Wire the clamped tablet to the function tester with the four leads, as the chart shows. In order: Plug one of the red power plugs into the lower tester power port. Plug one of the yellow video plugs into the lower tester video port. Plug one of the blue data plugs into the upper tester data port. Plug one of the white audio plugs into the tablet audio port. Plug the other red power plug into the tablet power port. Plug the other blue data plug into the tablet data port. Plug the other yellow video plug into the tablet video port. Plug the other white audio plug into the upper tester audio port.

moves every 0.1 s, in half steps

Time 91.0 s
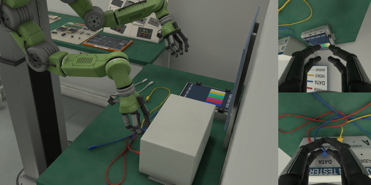C533 R506672454533593484542501591000t518497646i518505647m482512645r482487646e415621495 L554648570546574452572500570020t518517647i518482647m482483647r482517647e449618594

R497498501t501529479i500456464m500459471r500543470
R500498500t501513490i500475483m500475486r500526485
Rt500492499i500503497m500498499r500503498
Rt500485501i500514500m500507501r500494501
Ri500514501m500508501r500494500
Rt500489502m500508501r500494501
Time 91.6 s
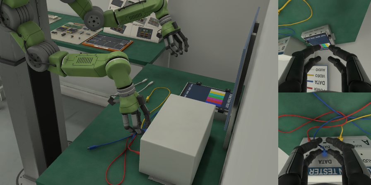C533 R506672454533593484542501591013t518485646i518514646m482517646r482483647e415621495 L553647571546574452572500570020t518517647i518482647m482483647r482517647e449618594

Rt500494500m500503500r500497500
Rt500496500r500499500
R496494500m500499500r500501500
R486472504m500499500
R475446505499496497500t500501500i500499500m500498500r500502500e483502507
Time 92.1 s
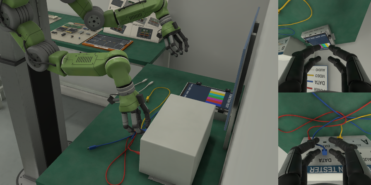C533 R506671454533593484542501591024t518479647i518519647m482520646r482480647e414621496 L554648570546574452572500570020t518517647i518482647m482483647r482517647e449618594

R461428479495484488500t500503499i500494498m500495498r500505498e467504507
R452422449493472476500t500511496i500484494m500486495r500515494e455504507
R454432425493462467500t500501500i500498500m500499500r500502500e463506501 Le502498501
R457448411492456464500t500506498i500492497m500491497r500509497
R468460421492464468500t500496502i500509503m500507503r500492503
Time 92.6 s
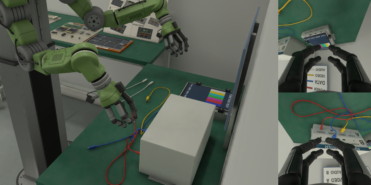C533 R495651440558581492515499599010t518484645i518511645m482512645r482488645e406622496 L553647571546574452572500570020t518517647i518482647m482483647r482517647e449618594

R478472445495476475500
R487486473498488487500
R495494493499496497500 L499500502
hold
hold
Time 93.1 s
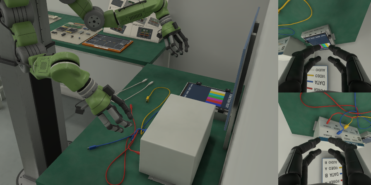C533 R493647433567574498503500600019t518482646i518517646m482517647r482483646e406622493 L554648570546574452572500570020t518517647i518482647m482483647r482517647e450618594

hold
hold
Lt500503501i500497501m500497501r500503501
Lt500517504i500484504m500483504r500517504
Lt500537504i500464504m500463504r500537504
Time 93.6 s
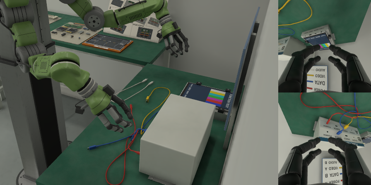C533 R493647433567574498503500600019t518482646i518517646m482518647r482482646e406622493 L554648570546574452572500570022t518519647i518481647m482481647r482519647e450618594

Lt500546500i500452500m500451500r500548500
Lt500540496i500458496m500458496r500542496
Lt500524495
Lt500510497
hold
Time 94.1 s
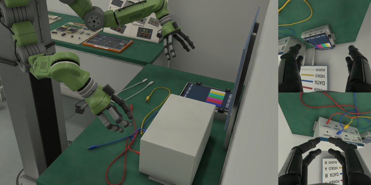C533 R493647433567574498503500600019t518482646i518517646m482518647r482482646e406622493 L554648570546574452572500570126t518574647i518427647m482427647r482573647e450618594

hold
hold
L488504498503486504500t500489500i500505500m500505500r500495500
L477510497507472508500t500487500i500511500m500511500r500489500
L468512496512460511500t500489500i500512500m500511500r500489500
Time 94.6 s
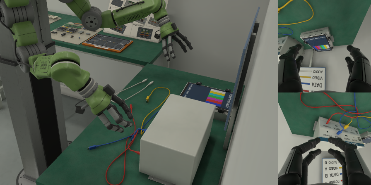C533 R493647433567574498503500600019t518482646i518517646m482518647r482482646e406622493 L551649570549577459564501577118t518565647i518432647m482431647r482569647e446618594

L462516495514450517500t500493499i500511499m500510499r500490499
L457520495512444520500t500494500i500511500m500510500r500490500
L459520496511442522500i500511500m500511500r500489500
L459522496508442523500t500495500i500512500m500512500r500488500
L461524497505442525500t500494500i500511499m500511500r500489500
